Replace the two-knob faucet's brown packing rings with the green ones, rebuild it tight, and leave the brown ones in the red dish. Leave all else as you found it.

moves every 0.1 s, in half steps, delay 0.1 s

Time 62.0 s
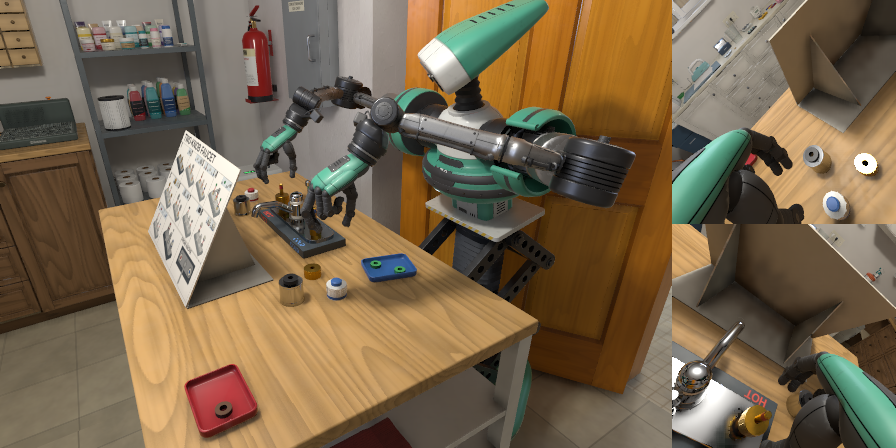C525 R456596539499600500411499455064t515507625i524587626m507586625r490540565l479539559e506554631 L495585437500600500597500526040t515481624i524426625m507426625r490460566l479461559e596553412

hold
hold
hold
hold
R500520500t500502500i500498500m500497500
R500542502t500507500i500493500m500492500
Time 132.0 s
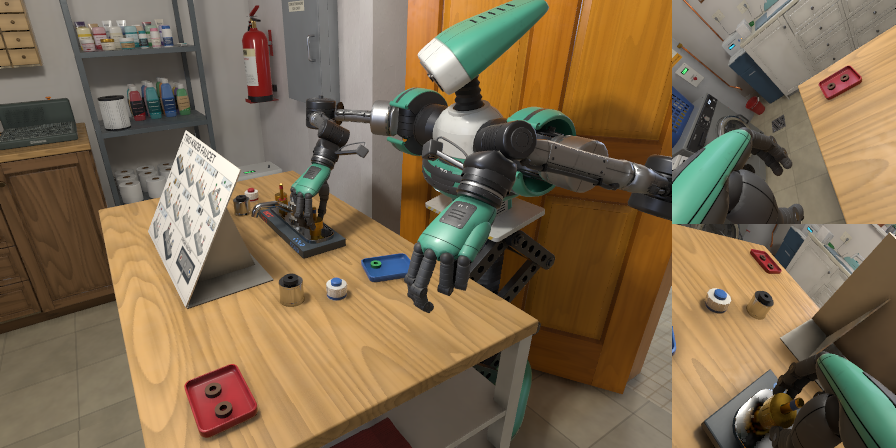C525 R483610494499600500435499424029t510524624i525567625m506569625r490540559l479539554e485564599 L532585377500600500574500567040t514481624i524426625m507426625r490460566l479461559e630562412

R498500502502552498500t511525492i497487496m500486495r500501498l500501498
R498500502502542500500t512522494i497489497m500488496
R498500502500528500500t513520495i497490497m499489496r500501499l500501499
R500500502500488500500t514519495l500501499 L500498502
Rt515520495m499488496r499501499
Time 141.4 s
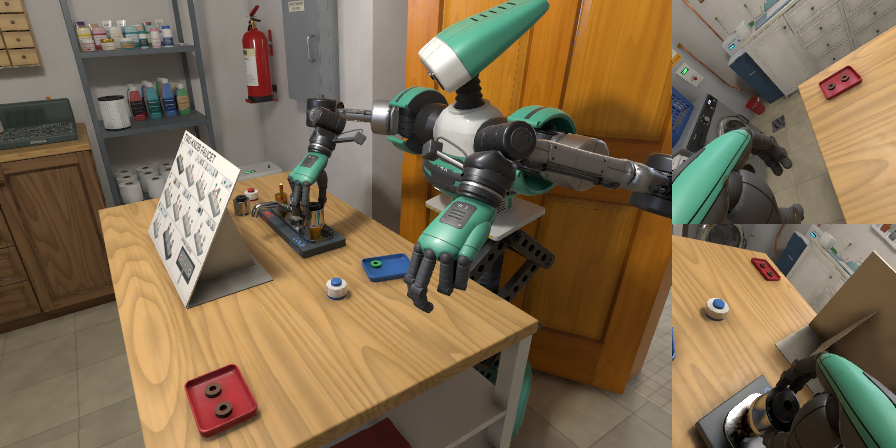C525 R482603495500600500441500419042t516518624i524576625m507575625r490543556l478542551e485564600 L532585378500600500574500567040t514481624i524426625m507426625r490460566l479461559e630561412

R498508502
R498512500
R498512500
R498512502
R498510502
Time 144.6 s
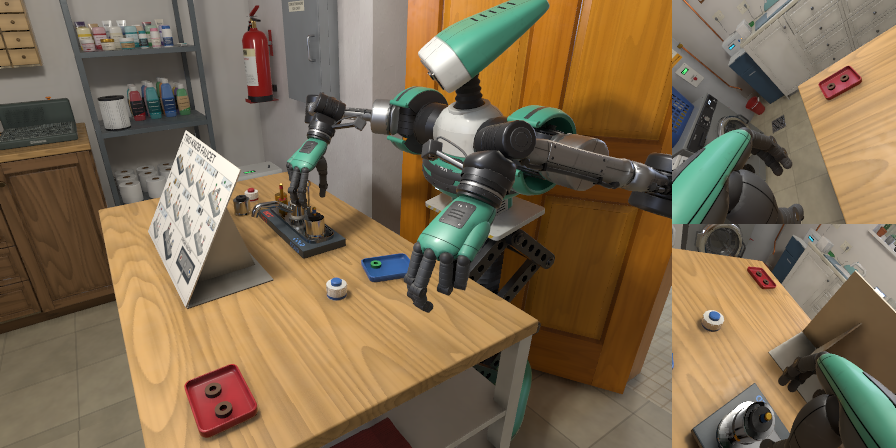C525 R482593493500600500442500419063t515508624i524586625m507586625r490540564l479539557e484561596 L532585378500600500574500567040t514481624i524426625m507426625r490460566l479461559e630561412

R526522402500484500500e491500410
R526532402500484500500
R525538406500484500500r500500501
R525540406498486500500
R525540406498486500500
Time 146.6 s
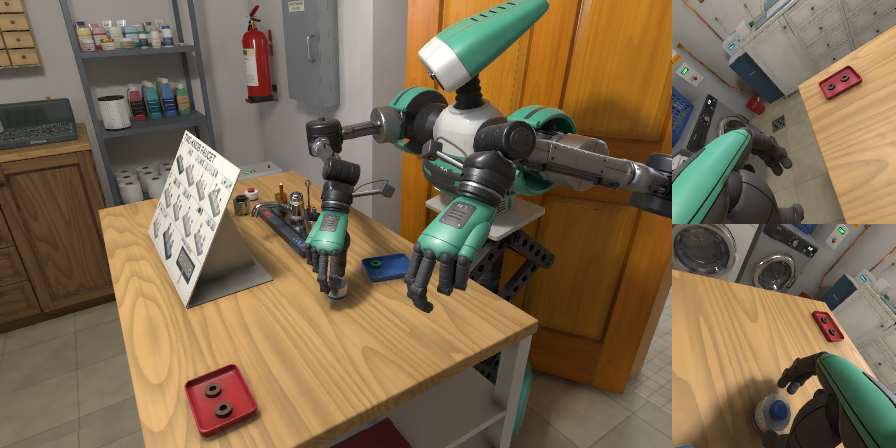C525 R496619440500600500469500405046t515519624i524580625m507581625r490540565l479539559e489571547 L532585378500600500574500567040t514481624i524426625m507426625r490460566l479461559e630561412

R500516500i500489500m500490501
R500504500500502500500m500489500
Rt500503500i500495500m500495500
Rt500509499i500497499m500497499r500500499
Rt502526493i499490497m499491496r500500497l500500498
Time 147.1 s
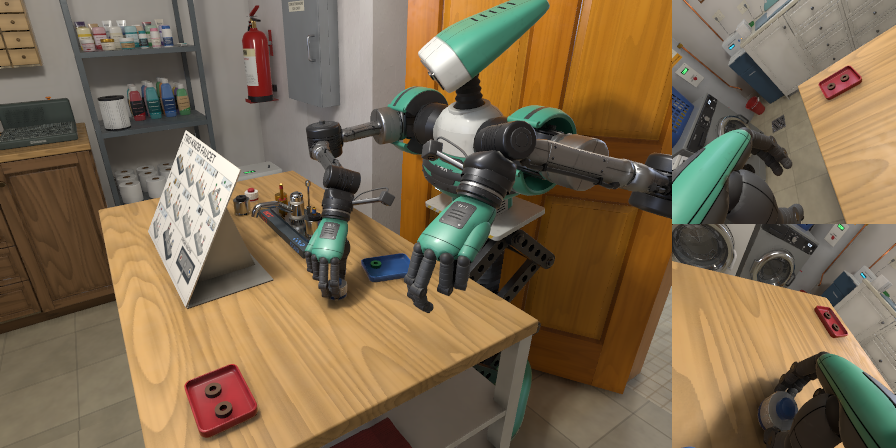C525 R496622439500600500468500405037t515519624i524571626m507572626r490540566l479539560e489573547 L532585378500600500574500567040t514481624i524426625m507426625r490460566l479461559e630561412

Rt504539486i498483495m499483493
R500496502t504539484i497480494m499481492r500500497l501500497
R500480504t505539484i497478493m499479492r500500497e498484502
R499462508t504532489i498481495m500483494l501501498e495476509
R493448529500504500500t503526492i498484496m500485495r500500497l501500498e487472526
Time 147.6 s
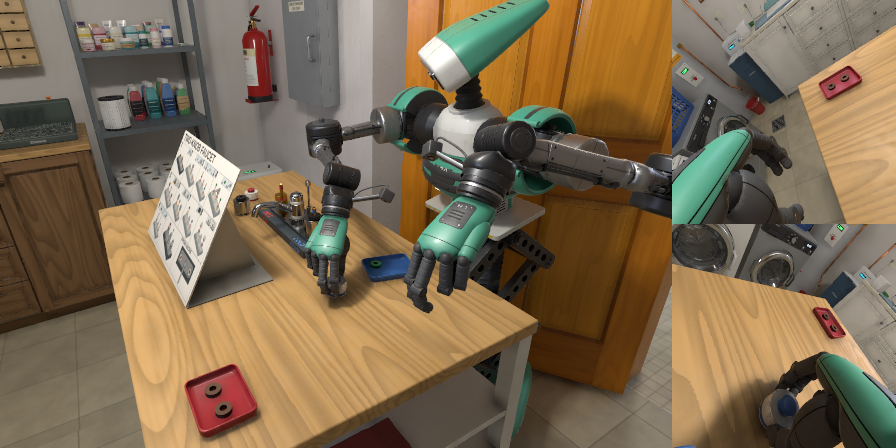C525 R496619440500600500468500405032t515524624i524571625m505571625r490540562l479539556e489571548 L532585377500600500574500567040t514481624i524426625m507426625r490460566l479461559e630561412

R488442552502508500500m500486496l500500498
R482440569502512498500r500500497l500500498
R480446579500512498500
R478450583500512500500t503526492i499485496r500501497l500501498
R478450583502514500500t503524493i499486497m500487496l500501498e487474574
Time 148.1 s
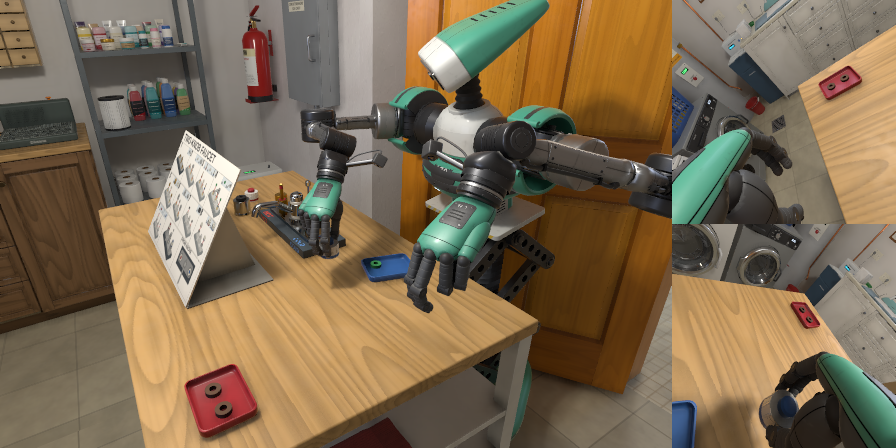C525 R492605456500600500460500409032t515523624i523571625m506571625r490540558l479540553e484565561 L532585378500600500574500567040t514481624i524426625m507426625r490460566l479461559e630561412

R480450583502514500500t503523493m500488496e491474574
R480450583502512500500t503523494i498487497r500501499l500501499e495478575
R478454585502512500500t502522494m500489496l500501499e499484577
R478452585502514500500t502521494r499502499e504484578
R480458583502514500500e507490572
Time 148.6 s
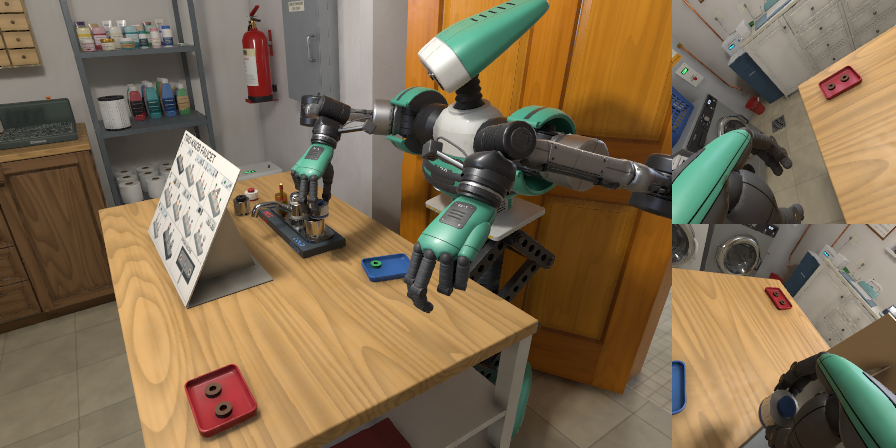C525 R486592479500600500448500414033t515523624i524570626m506571625r490542556l478542551e482559581 L532585378500600500574500567040t514481624i524426625m507426625r490460566l479461559e630561412

R481464575502512500500t503524493m500488496e510492565
R485472558502508500500t503527492i498485496m500486495e510492551
R489480540500506500500t503528491i498484496
R494492519
hold
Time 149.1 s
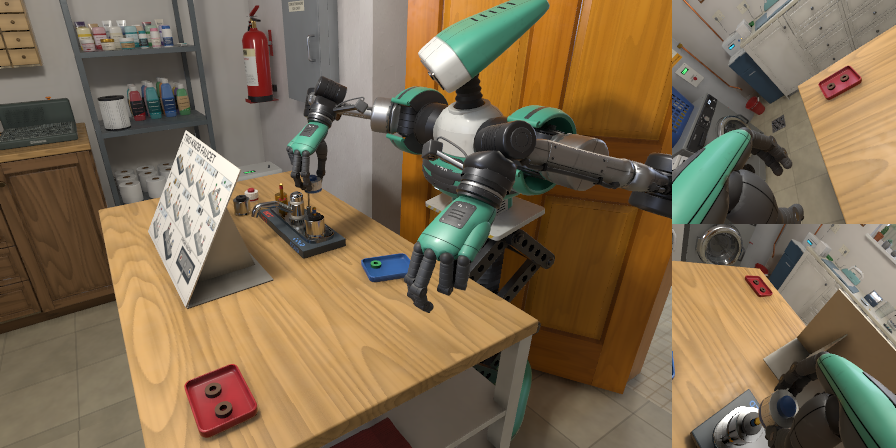C525 R482584494500600499441499419032t515523624i524570626m506571625r490543556l478542551e485557597 L532585378500600500574500567040t514481624i524426625m507426625r490460566l479461559e630561412

R500498500502500500500
hold
Rt503526492i498485496m500487495
R500502500
R500518500t503525493i498486496m500488496
R500538500t503524493
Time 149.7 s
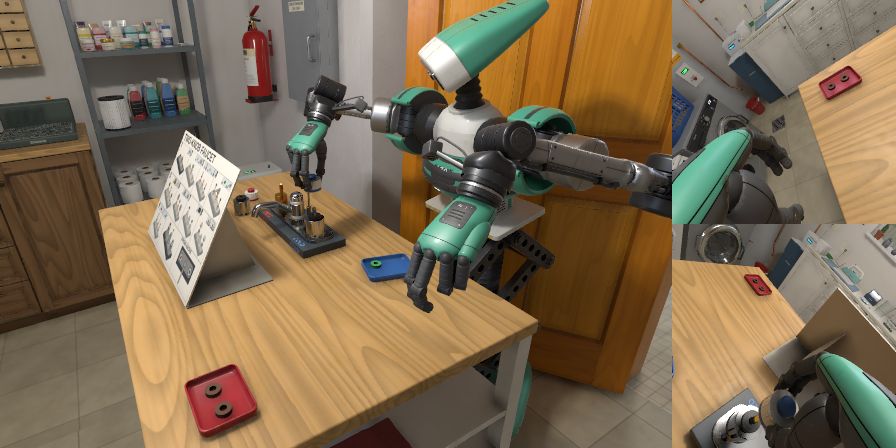C525 R482584494500600500441500419032t515523624i524570626m506571625r490543556l478542551e485557597 L532585378500600500574500567040t514481624i524426625m507426625r490460566l479461559e630561412

R500546502
R500542502
R502524500
R502506500t502517496i498490498m500492498
hold
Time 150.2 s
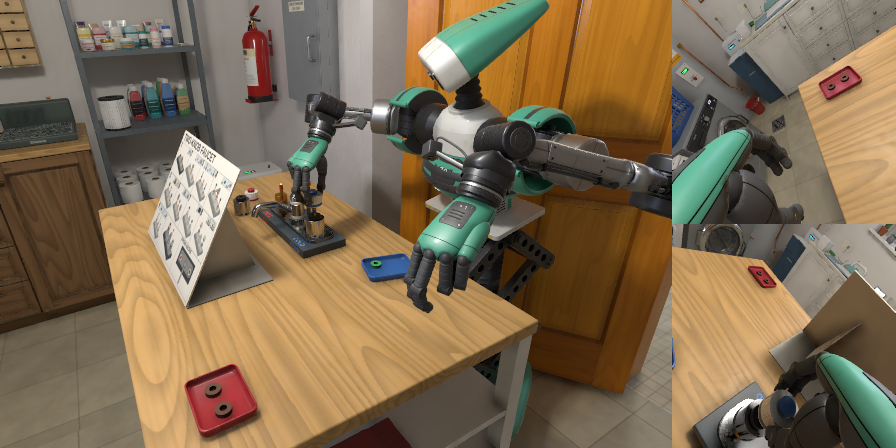C525 R482594495500600500441500419032t515523624i524570625m507571625r490543556l478542551e485561598 L532585378500600500574500567040t514481624i524426625m507426625r490460566l479461559e630561412

hold
R500502500
R498506500
R498510500t502520495i498489497m500490497
R500510500t503526492i498486496m499487495
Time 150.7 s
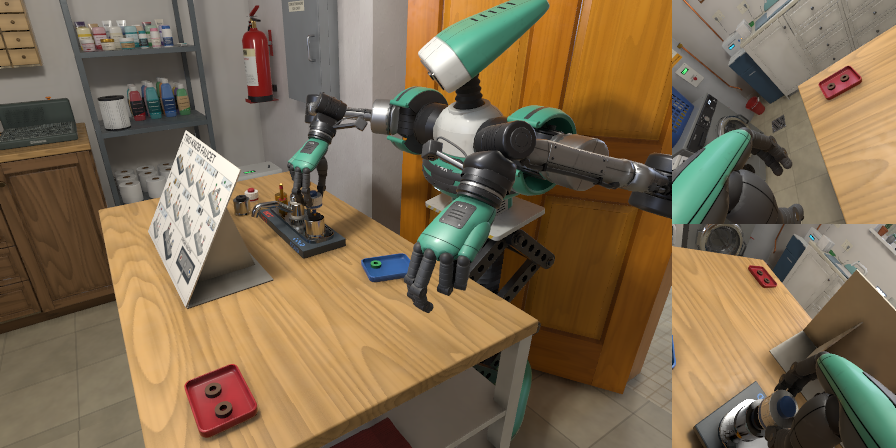C525 R482595494500600500441500419033t515523624i524570626m507571626r490543556l478542551e485562598 L532585378500600500574500567040t514481624i524426625m507426625r490460566l479461559e630561412

R500510500t503529491i498484496m499486495
R500510500
R500512502
R500510502i498484495
R500510500
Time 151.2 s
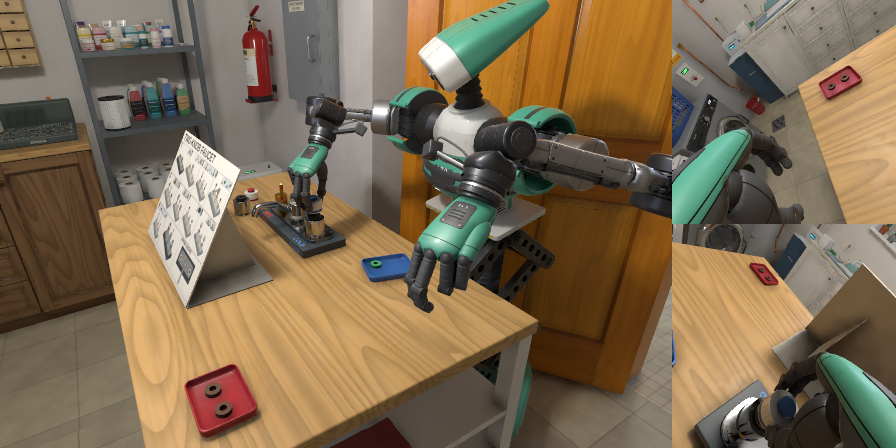C525 R482598494500600500441500419032t515523624i524570626m506571625r490543556l478542551e485563599 L532585378500600500574500567040t514481624i524426625m507426625r490460566l479461559e630561412

R500510500
R500510500
R498510500
R498512500t503530490
R498516502t504535488i497482495m500485495
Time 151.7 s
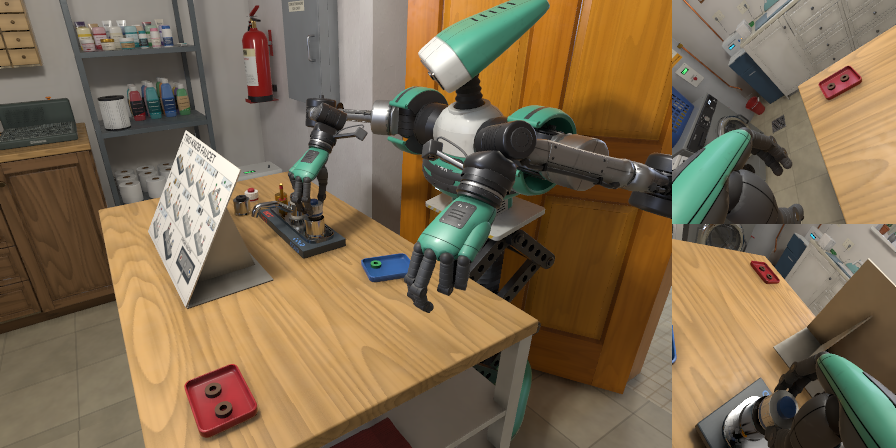C525 R482600494500600500441500419032t515522624i524569625m506570625r490543556l478542551e485564599 L532585378500600500574500567040t514481624i524426625m507426625r490460566l479461559e630561412

R498522502t504539485i497481494m500483494
R498526500502500498500t505541483i497479493m500482493e500502504
R498530500t504540483m499481492
R498532500i498480494
R498536500
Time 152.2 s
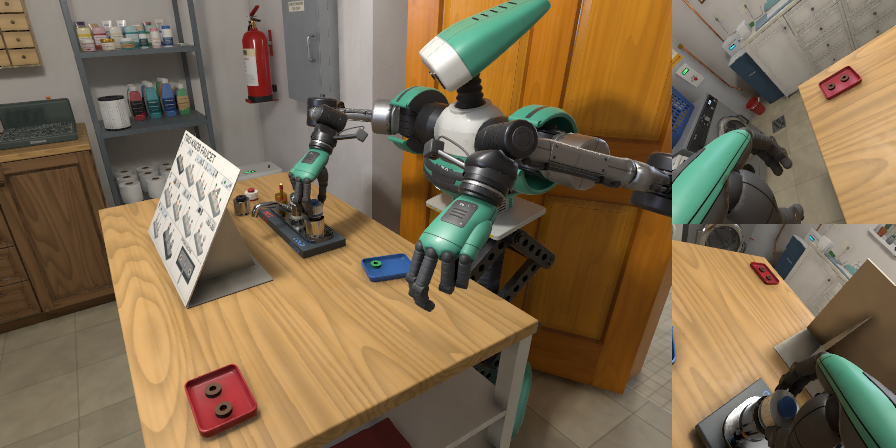C525 R482601494499600499441499419031t515523624i523569625m506569624r490543556l478542551e485564600 L532584378500600500574500567040t514481624i524426625m507426625r490460566l479461559e630561412

R498540502
R496502500502500498500
hold
L496500499
R498504500
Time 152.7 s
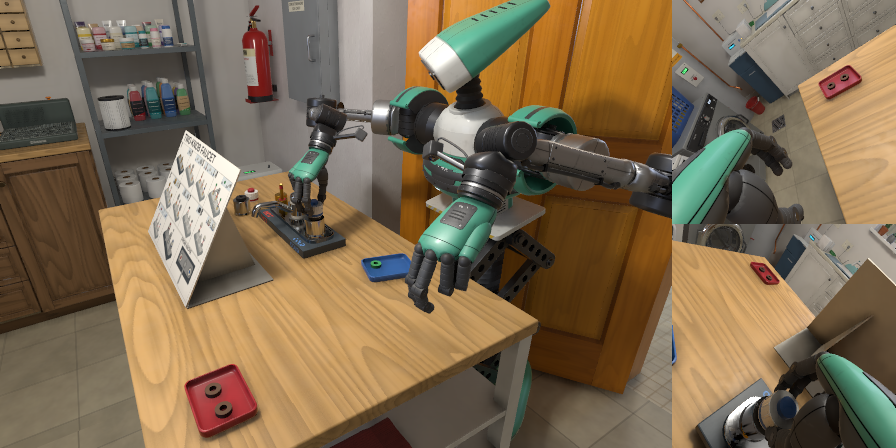C525 R482601494500600499441499419031t515522624i524568625m505569624r490543556l478542551e485564600 L532585378500600500574500567040t514481624i524426625m507426625r490460566l479461559e630561412

hold
hold
R498502500502500500500
R498498502
R498492500
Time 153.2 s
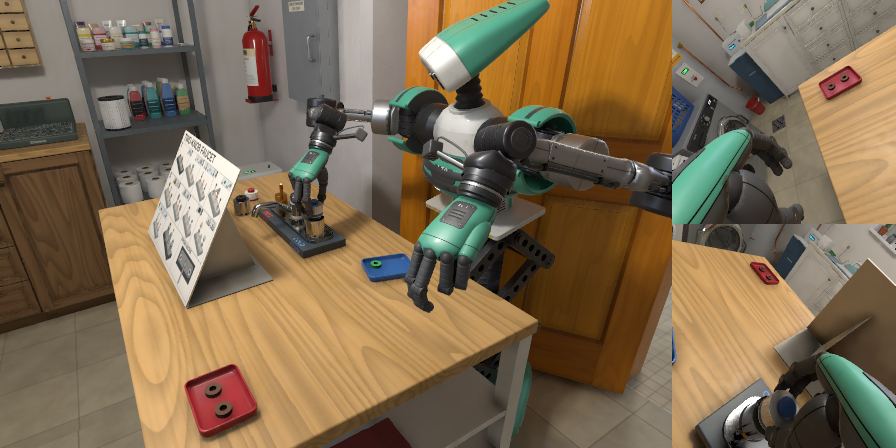C525 R482601494500600499441499419031t515522624i524569625m505569624r490543556l478542551e485564599 L532585378500600500574500567040t514481624i524426625m507426625r490460566l479461559e630561412

R498490500
hold
R500498502
hold
hold
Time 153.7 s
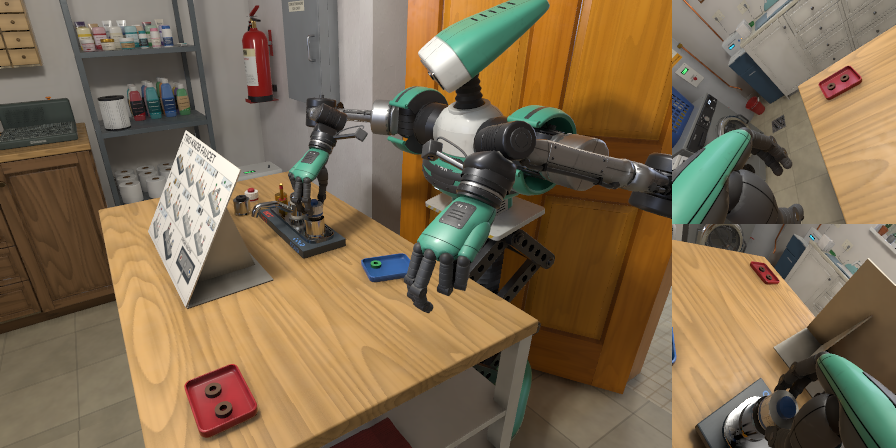C525 R482601494500600499441499419031t515523624i524569625m505569624r490543556l478542551e485564599 L532585378500600500574500567040t514481624i524426625m507426625r490460566l479461559e630561412

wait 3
R498498500t502526493i498488497m500489497
R498496500t500505500i500498500m500498500
Rt500499500i500501500m500501500
R498494502t500499500i500501500m500501500
R500490502t500499499i500502499m500502499
R500484500t500499499i500502499m500502499
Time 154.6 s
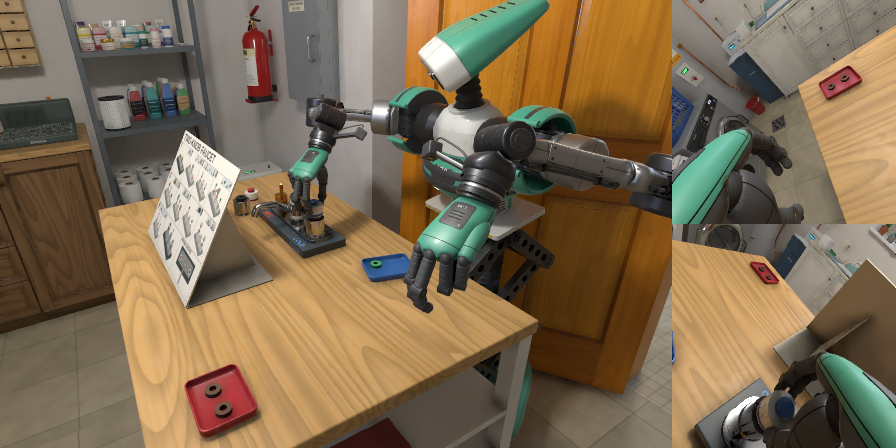C525 R482600494500600500441500419037t516519624i525571626m505571625r490543556l478542551e485564599 L532585378500600500574500567040t514481624i524426625m507426625r490460566l479461559e630561412

R500468500t499494500i500507500m500508500r500499502l500499502
R504454498502498498500t499489500i499512501m500513501r500499504l501498503
R518446486502494498500t499491501i499510501m501510501r501497505l501498506
R535448474500488500500t500496500i499505500r500499506l500499503
R557478457500480500500l500500502
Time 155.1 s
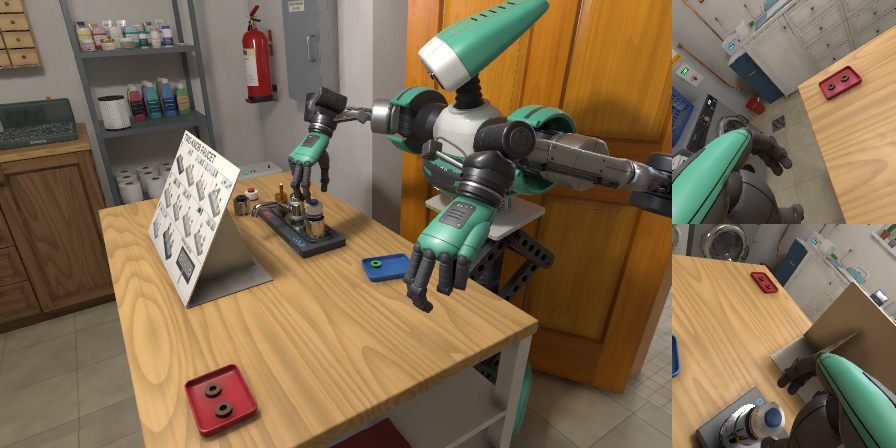C525 R484589492501600500444500417059t515509624i524583626m506583625r490541560l479540555e484560597 L532585378500600500574500567040t514481624i524426625m507426625r490460566l479461559e630561412

R570514445502474500500r500500504l500500502e491496443
R572544445502476500500r500500502e491506447
R566560448500478500500r500500502
R565568452498478498500l501500502
R563572454498478498500r500500501
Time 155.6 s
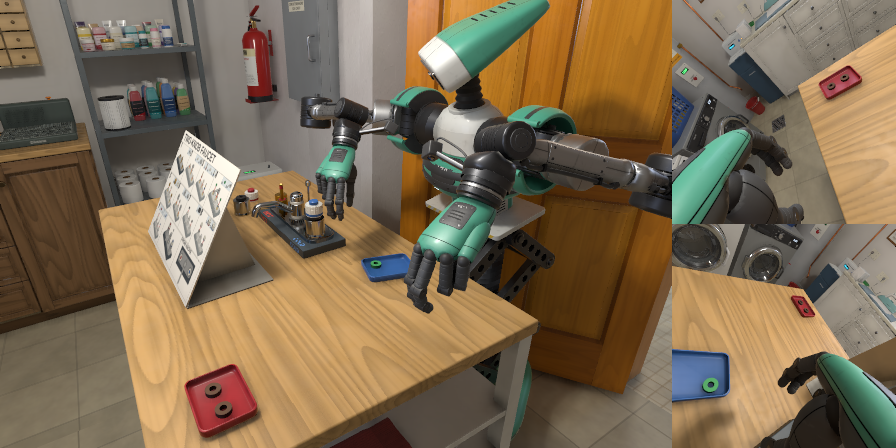C525 R502598478500600501463502407058t515510624i523583626m506583625r490540565l478540558e482560582 L532585378500600500574500567040t514481624i524426625m507426625r490460566l479461559e630561412

R559570454498480500500
R553564457498482500500l500499501
R542550469500486500500e505518459
R530534480500490500500
R515516490
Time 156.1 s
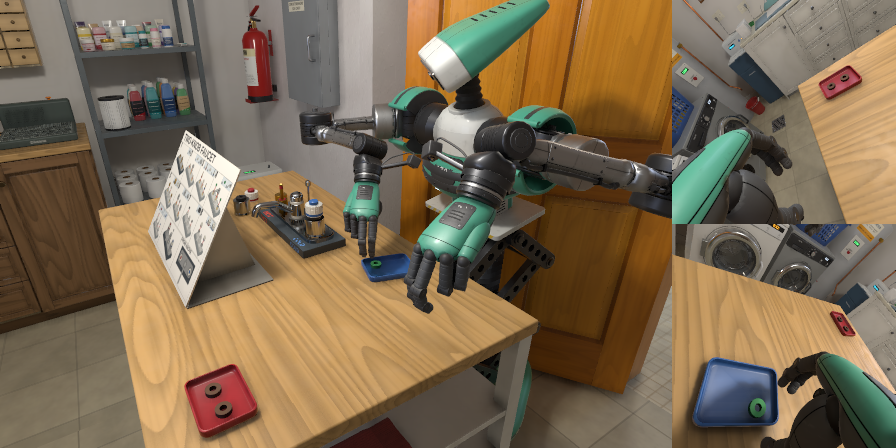C525 R516614467500600501479501402058t515510624i523583626m506583625r490540566l478539560e482568569 L532585377500600500574500567040t514481624i524426625m507426625r490460566l479461559e630561412

hold
hold
hold
R499498494488500501500t500506500i500495500m500494500
R501496490474500505500t500512500i500489500m500489500
R501498488461500507500t500512500i500488500m500488500
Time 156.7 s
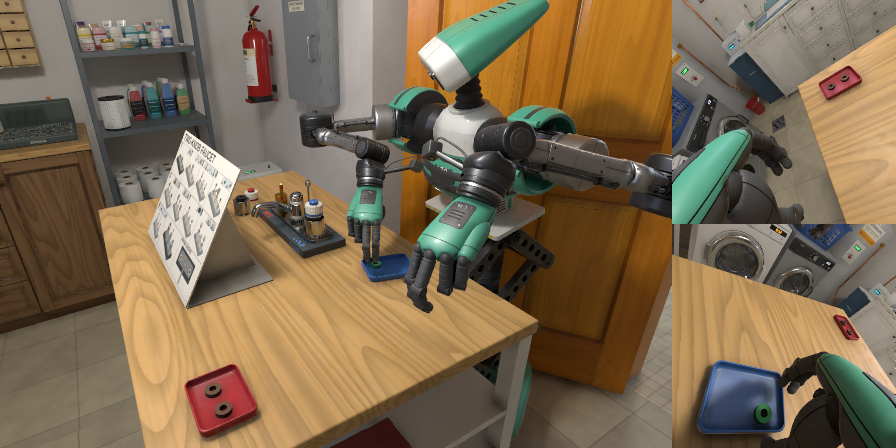C525 R517615466500600498480498402057t515511624i523583626m506582625r490540566l478539560e482570568 L532585378500600500574500567040t514481624i524426625m507426625r490460566l479461559e630561412

R501502488455498508500t500504500i500498500m500498500
R503516488468498506500t501516497i499492499m500492498r500500498l501501498
R503526488486500504500t500501500i500497500m500498500r500500501l501500500
R501520492i500499500m500499500r500500501
Rt501511498i500493499m500493499r500500499l500500499
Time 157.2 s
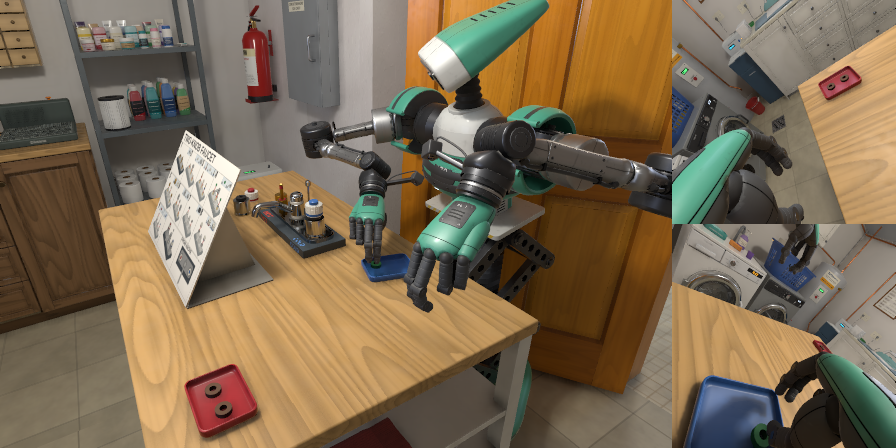C525 R517618461494595470482469407026t516528623i523569625m506569624r490540565l479539559e483580574 L532585378500600500574500567040t514481624i524426625m507426625r490460566l479461559e630561412

R500500500t500499501i501500500m500500501r499500500l500501500
Rr500500501
R500500500m500504501r500500501l500500501
R500502500
R500504500
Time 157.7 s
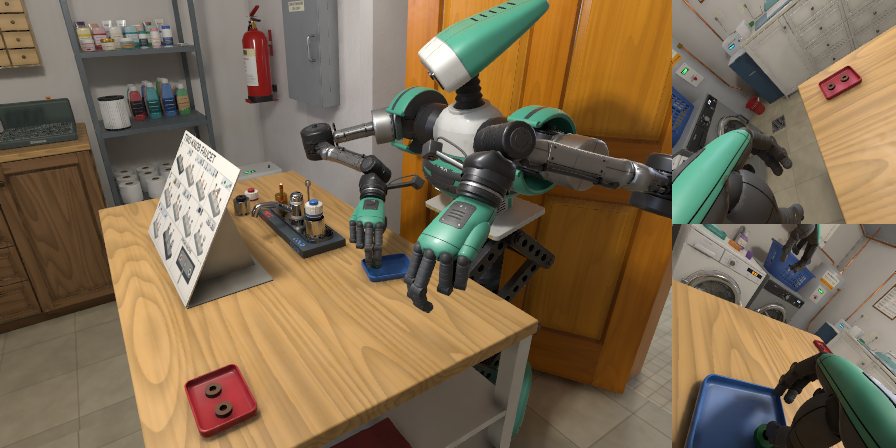C525 R517619461494595469482469407029t515525625i524569625m506569626r490540566l479540560e483580574 L532585378500600500574500567040t514481624i524426625m507426625r490460566l479461559e630561412

R500506500
R500508502
R500498500
Rt500497500
R500498500
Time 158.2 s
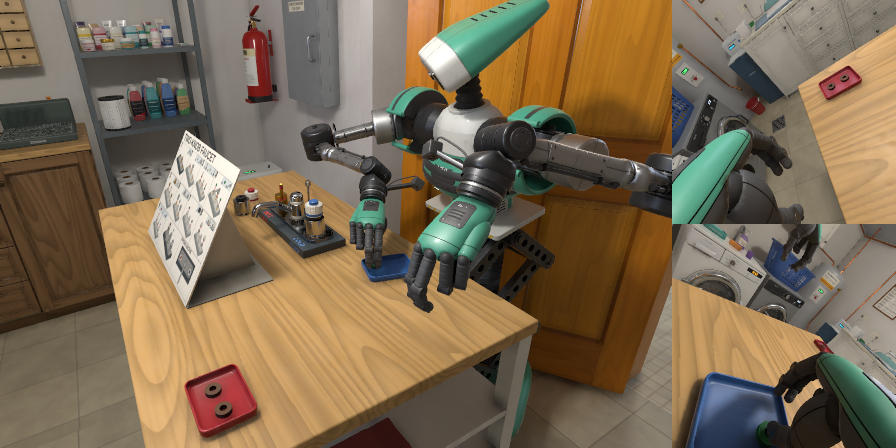C525 R517619461494595469482469407029t515526624i524570625m506570626r490540566l479539560e483581574 L532585378500600500574500567040t514481624i524426625m507426625r490460566l479461559e630561412

Rt500499500
hold
hold
hold
R505500495
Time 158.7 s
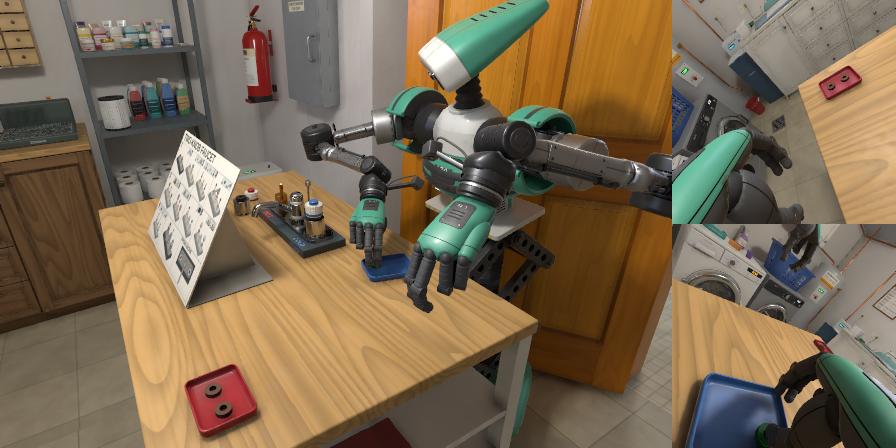C525 R517619461494595469482469407031t515524624i524570625m506570626r490540566l479539560e483581574 L532585378500600500574500567040t514481624i524426625m507426625r490460566l479461559e630561412

R511500493
R515500490
R515498490
R513498490
R511500491
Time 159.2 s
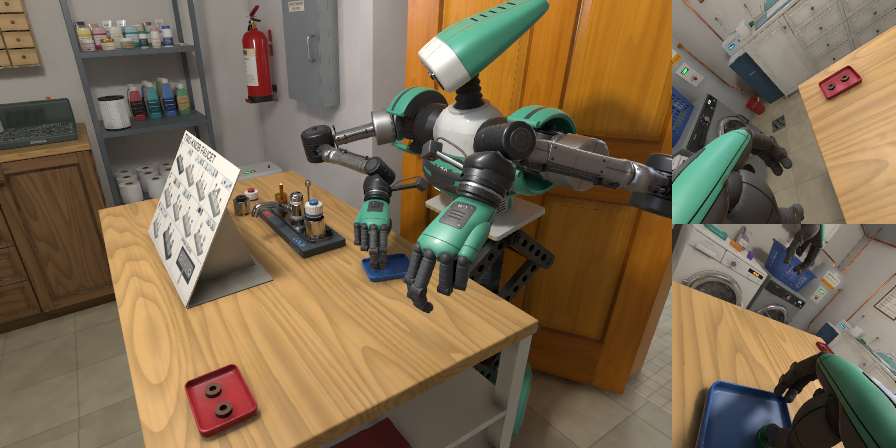C525 R520619459494595469482469407031t515524624i524570625m506570626r490540566l479539560e483582571 L532585378500600500574500567040t514481624i524426625m507426625r490460566l479461559e630561412

R507500493
hold
hold
hold
R503480508
R503464512506500497500
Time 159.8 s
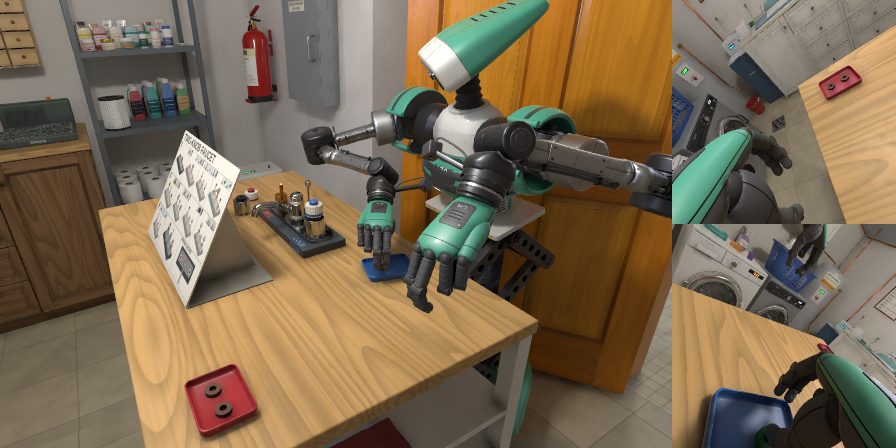C525 R522619457494595469482469407031t515524624i524570625m506570626r490540566l479539560e484581569 L532585378500600500574500567040t514481624i524426625m507426625r490460566l479461559e630561412

R500472514524500495500
R502490514541500493500
R503502512541498493500
R503504510532498494500e503470473
R501502508516500498500
